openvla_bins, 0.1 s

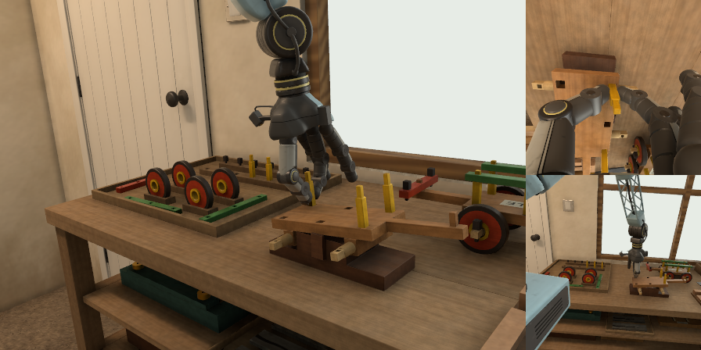R 85 27 883, 18 94 27, 63 -33 71, 5, tips 0 -16 175, 30 98 176, 0 12 177, -30 98 176. Camera 1181, -6 -96 -26

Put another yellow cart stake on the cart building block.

130 125 126 133 126 133 0 128 128 128 128 128 128 128 128 128 128 128 128
